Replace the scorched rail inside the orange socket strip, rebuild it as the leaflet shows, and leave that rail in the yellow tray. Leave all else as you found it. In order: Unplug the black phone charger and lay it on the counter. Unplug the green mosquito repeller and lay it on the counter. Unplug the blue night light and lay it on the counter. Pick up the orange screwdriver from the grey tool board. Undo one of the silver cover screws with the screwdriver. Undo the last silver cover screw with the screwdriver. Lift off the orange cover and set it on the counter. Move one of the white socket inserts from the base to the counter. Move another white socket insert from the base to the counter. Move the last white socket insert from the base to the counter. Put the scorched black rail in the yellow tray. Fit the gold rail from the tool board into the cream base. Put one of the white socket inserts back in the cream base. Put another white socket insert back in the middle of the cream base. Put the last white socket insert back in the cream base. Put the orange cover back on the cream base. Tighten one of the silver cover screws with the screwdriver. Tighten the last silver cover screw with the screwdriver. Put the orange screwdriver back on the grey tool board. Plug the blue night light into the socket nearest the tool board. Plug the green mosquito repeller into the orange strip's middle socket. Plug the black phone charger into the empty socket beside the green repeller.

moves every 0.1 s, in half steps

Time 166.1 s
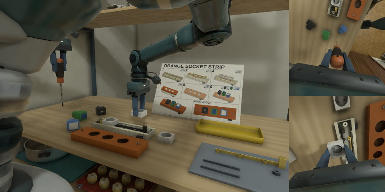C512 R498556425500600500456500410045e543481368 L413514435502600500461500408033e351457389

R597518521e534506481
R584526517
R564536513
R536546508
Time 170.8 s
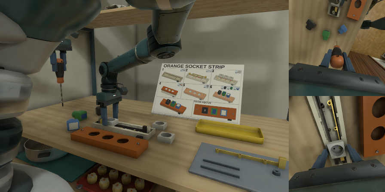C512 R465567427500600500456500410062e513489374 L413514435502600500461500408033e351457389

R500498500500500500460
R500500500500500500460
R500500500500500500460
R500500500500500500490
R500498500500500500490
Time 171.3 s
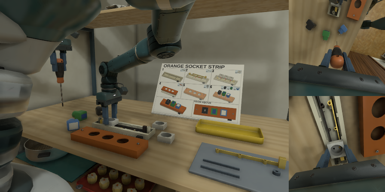C512 R465567427500600500456500410045e513489374 L413514435502600500461500408033e351457389

R500482500500500500490
R502462501
R506450500
R514448503
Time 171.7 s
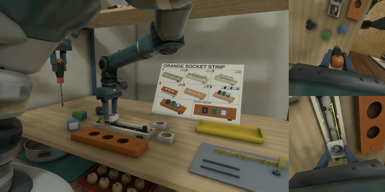C512 R466560427500600500456500410045e516485375 L413514435502600500461500408033e351457389

R539462510
R566482519
R583502524e543490496
R593512527e542496492
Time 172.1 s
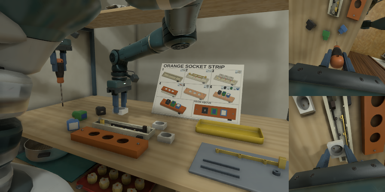C512 R478555431500600500456500410045e524482375 L413514435502600500461500408033e351457389

R594516528
R591520527
R577528523
R557540515
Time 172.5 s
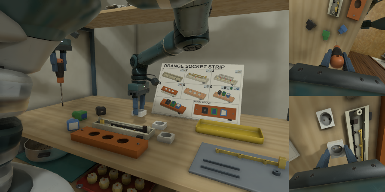C512 R496560436500600500456500410045e530484372 L413514435502600500461500408033e351457389

R531548508
R511548505
R499536502
R498524499
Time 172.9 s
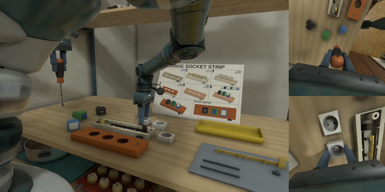C512 R500569437500600500456500410045e527490372 L413514435502600500461500408033e351457389

R500512500
hold
hold
R500502500500500500517
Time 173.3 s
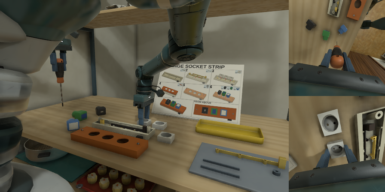C512 R501571437500600500456500410045e527490372 L413514435502600500461500408033e351457389

hold
hold
hold
R498496499
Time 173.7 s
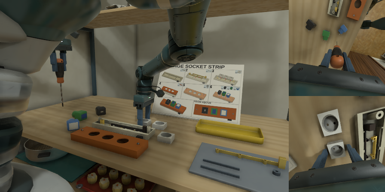C512 R501571437500600500456500410062e527491372 L413514435502600500461500408033e351457389

R498480499
R501460498
R502446496e529464503
R502442490500500500466
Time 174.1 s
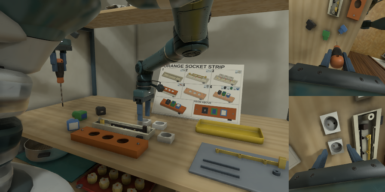C512 R500564437500600500456500410062e531486372 L413514435502600500461500408033e351457389

R501452466
R502470438
R502490416
R503502408
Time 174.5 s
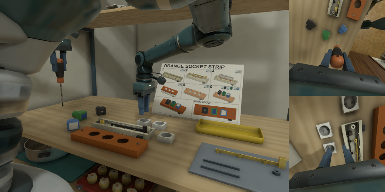C512 R501557425500600501456501410030e544481368 L413514435502600500461500408033e351457389

R503506419e553494470
R501506440e534494480
R500504468
hold
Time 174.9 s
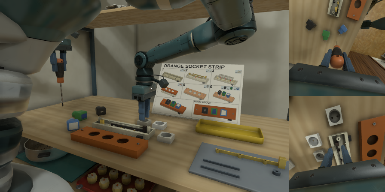C512 R501558412500600501456501410028e553480363 L413514435502600500461500408033e351457389

hold
R498500499
hold
hold
hold
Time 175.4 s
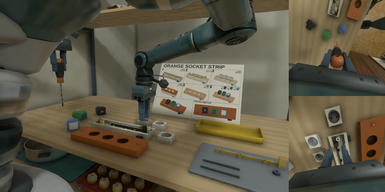C512 R501558412500600500456500410028e553480363 L413514435502600500461500408033e351457389

R500512500
R500522500
R500530500
R500530500
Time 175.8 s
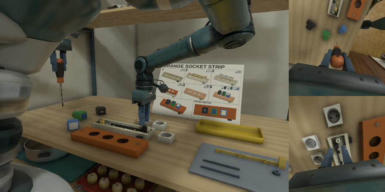C512 R501562412500600500456500410028e552483363 L413514435502600500461500408033e351457389

R500530500
R500526500
R500514500
hold
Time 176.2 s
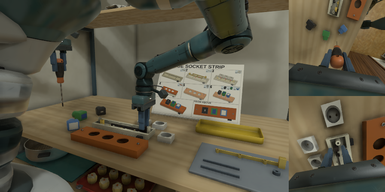C512 R501567412500600500456500410028e551485363 L413514435502600500461500408033e351457389

hold
R500500500500500500472
hold
hold
hold
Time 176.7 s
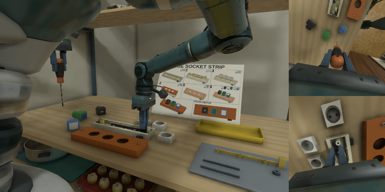C512 R501567412500600500456500410011e551485363 L413514435502600500461500408033e351457389

hold
hold
R500494500
R500482500
R500466500
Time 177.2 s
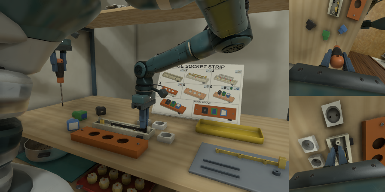C512 R501565412500600500456500410011e551485363 L413514435502600500461500408033e351457389

R501458498
R504446500e513468499
R511436500e516460498
R535442499
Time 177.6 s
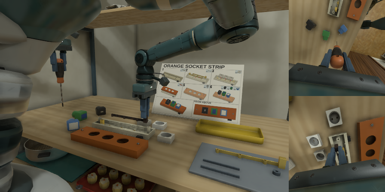C512 R502554412500600500456500410011e554478362 L413514435502600500461500408033e351457389

R566462497
R592484497
R603496497
R606504496
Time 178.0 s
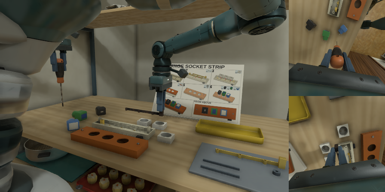C512 R519549411500600500456500410011e564475354 L413514435502600500461500408033e351457389

R607506497e539496458
R607506497e534492460
R607504497e532494459
R606506496e526500463
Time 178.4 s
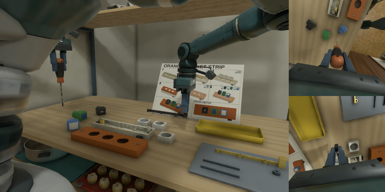C512 R542550410500600500456500410011e572474345 L413514435502600500461500408033e351457389

R607506497e523502464
R606504496e519500471
R606506496e514502476
R607504497e510500480
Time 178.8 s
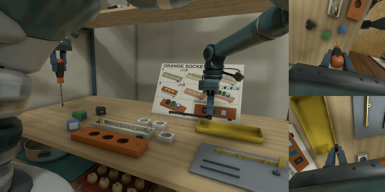C512 R565551409500600500456500410011e576475339 L413514435502600500461500408033e351457389

R606506496e506502492
R607506497
R607506499
R598504497
